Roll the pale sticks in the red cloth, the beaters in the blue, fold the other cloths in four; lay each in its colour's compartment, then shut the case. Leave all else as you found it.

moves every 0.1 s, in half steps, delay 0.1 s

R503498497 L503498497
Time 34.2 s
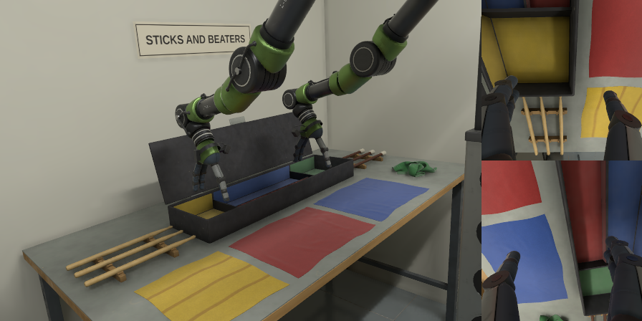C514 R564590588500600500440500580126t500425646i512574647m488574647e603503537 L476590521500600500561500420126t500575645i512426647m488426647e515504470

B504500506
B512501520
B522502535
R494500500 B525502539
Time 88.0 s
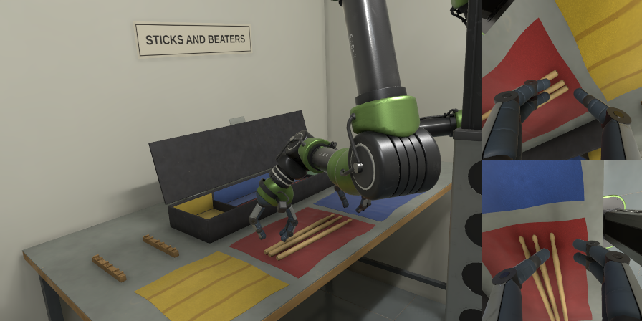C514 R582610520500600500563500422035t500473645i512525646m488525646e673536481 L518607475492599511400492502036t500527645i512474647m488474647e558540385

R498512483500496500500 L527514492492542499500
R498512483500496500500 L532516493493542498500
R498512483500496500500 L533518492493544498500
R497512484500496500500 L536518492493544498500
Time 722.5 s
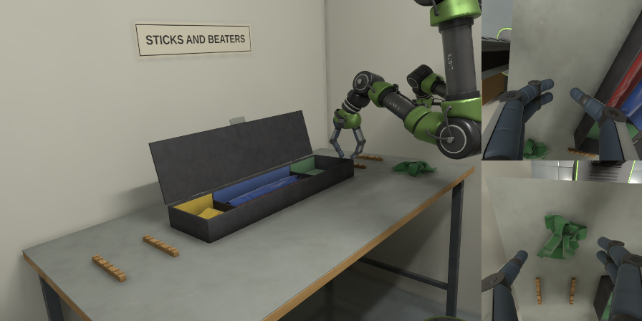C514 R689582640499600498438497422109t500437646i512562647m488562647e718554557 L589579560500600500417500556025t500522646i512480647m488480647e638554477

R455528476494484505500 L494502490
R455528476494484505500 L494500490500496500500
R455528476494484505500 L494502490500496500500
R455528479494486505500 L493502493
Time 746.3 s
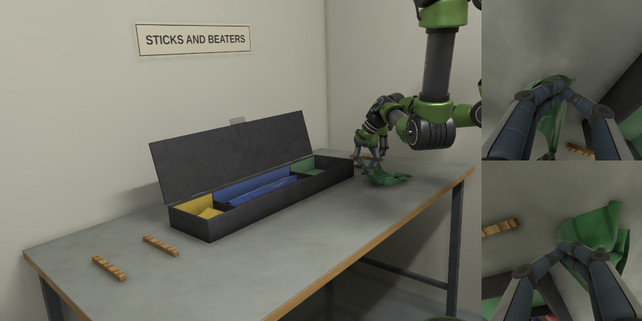C514 R643604645496600497554499416000t500495645i512504646m488505647e713555568 L619604602503600503410502544000t500508645i512497646m488497647e631555506

R507462475500496500500 L495462486500510500500
R507462475500496500500 L494462487500510500500
R506464476501496499500 L494464487500510500500
R506468479501496499500 L494468487500508503500
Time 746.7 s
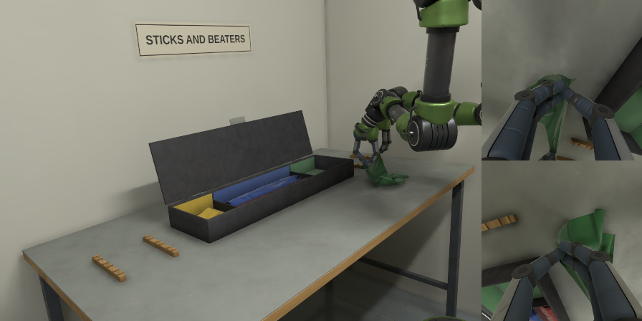C514 R644596641496600497556500417000t500495645i512504646m488505647e715555565 L617597599503600503413501550000t500508645i512497646m488496647e630555503

R505474485 L495476488
R502484490499498499500 L498484494500504500500
L500492497500502500500
hold
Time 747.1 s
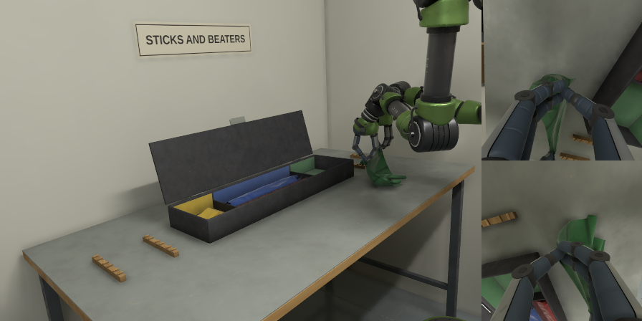C514 R645593638497600498557500418000t500495645i512504646m488505647e716555565 L617593598503600502415501553000t500508645i512497646m488496647e630555503

hold
hold
hold
hold
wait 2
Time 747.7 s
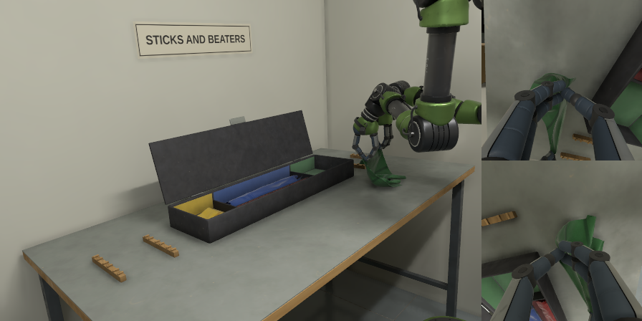C514 R645593638498600497557499418000t500495645i512504646m488505647e715555565 L617593598502600502415501553000t500508645i512498646m488496647e630555503

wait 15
R502494493 L498494494500502500500
R501486486500498500500 L495486488
R500478476 L493478483500504500500
R498470470503496500500 L493470477500506500500
R498468467 L490468474499508501500
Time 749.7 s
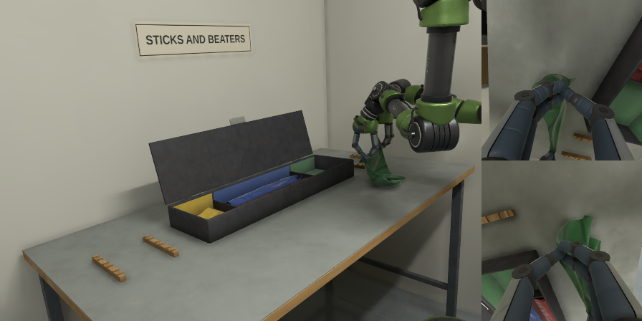C514 R645590636498600497558499419000t500495645i512504646m488505647e716555564 L616590596503600502416501554000t500508645i512498646m488496647e630555502

R498466467501496499500 L489466472499508501500
R499468466 L489466472499508501500
R498468467500496497500 L489466472499508501500
R498466467 L489466472499508501500
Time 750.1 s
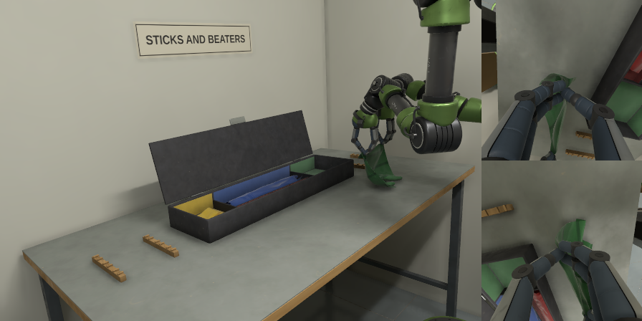C514 R644584630498600499560500420000t500495645i512504646m488505647e718555563 L614584591502600501419501558000t500508645i512498645m488496647e630555498

R498466467501496499500 L489466472500508503500
R499466466 L489466472500508503500
R498466464501496499500 L490466474499506501500
R498466464 L490466474499506501500
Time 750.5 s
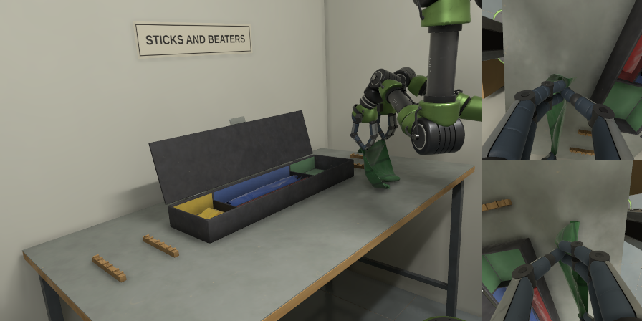C514 R644578624499600500562500421000t500495645i512504646m488505647e720555563 L612578587501600501422500562000t500508645i512498645m488496647e630555496

R498466467 L490466474499506501500
R498466467500498500500 L490466474499506501500
R496466469500496500500 L489466472499506501500
R496466469 L489466472499506501500
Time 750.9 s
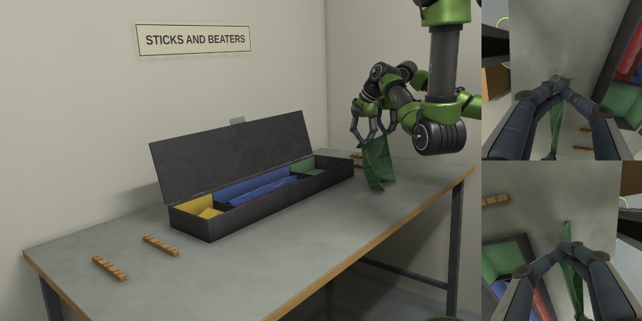C514 R643573619499600500563500422000t500495645i512504646m488505647e720555563 L610573582500600500424500565000t500508645i512498645m488496647e630555494

R496466469 L489466475500506500500
R493464468500498500500 L489466475500506500500
R493464468 L489466475
R495464470499498499500 L489464475500504500500
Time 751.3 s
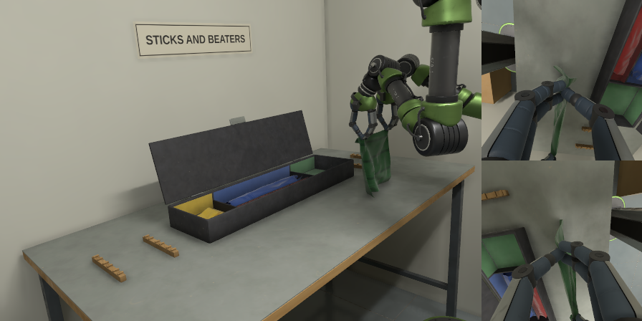C514 R642567614499600500564501423000t500495645i512504646m488505647e719555565 L608567578500600500426500567000t500508645i512498645m488496647e631555493

R495464470499498499500 L490464474500504500500
R495464470 L489464475500504500500
R495464470500498500500 L489466475500504500500
R493464468500498500500 L489466475500504500500
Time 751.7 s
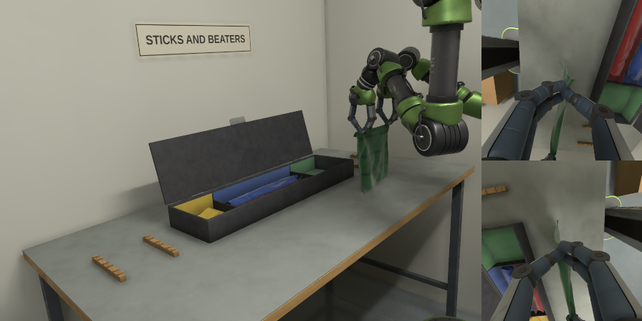C514 R641561609500600500565500424000t500495645i512504646m488505647e717555567 L606561574500600500428500569000t500508645i512498645m488496647e631555493

R493466471500498500500 L490466477499504501500
R494470476500498500500 L491470478
R496476480 L494476484
L498486489500502500500
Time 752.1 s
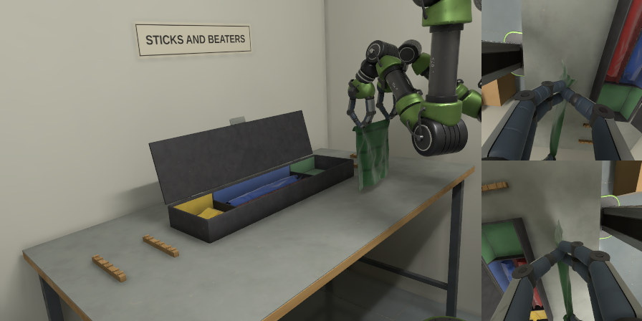C514 R640556605500600500566500424000t500496645i512504646m488505647e714555568 L604556571500600500429500570000t500508645i512498645m488496647e630555494

hold
hold
R503498497
hold
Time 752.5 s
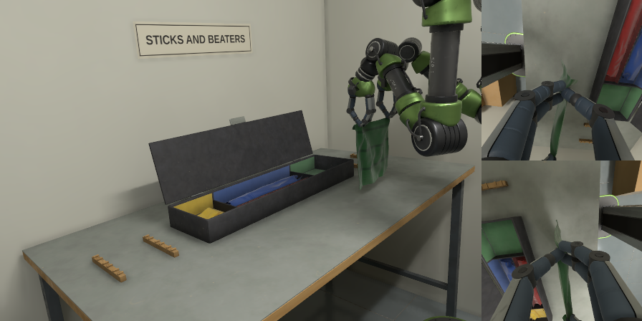C514 R640555604500600500566500425000t500496645i512504646m488505647e713555569 L604555570500600500429500571000t500508645i512498645m488496647e630555494

hold
hold
hold
hold
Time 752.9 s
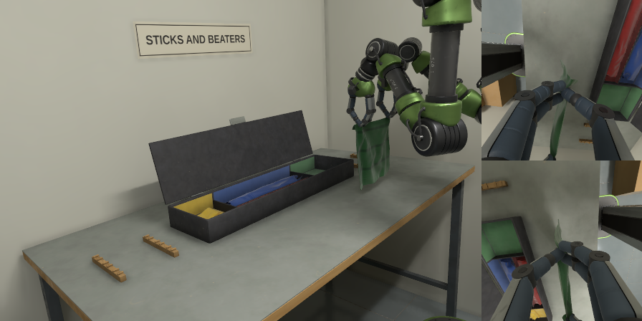C514 R640555604500600500566500425000t500496645i512504646m488505647e713555569 L604555570500600500429500571000t500508645i512498645m488496647e630555494

hold
hold
hold
hold
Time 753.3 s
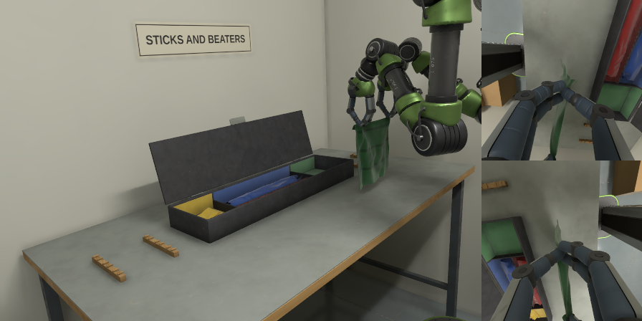C514 R640555604500600500566500425000t500496645i512504646m488505647e713555569 L604555570500600500429500571000t500508645i512498645m488496647e630555494

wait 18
R503502495 L503502495
R506506492 L506506492
R512512487 L511512485
R515516481 L515516481
R518518478 L517518477
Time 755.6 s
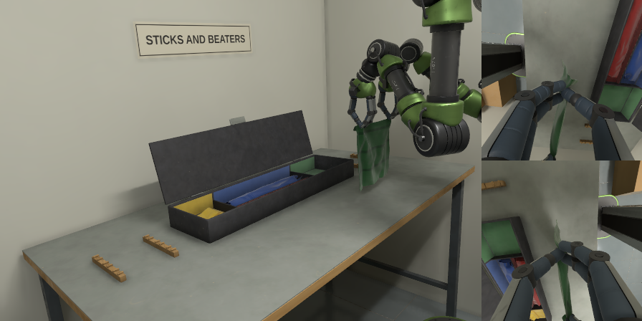C514 R641556603500600500566500425000t500496645i512504646m488505647e715555568 L605556569500600500429500571000t500508645i512498645m488496647e631555492

R517520477 L517520477
R514522482 L514522482
R508526488 L508524488
R499526499 L499526499
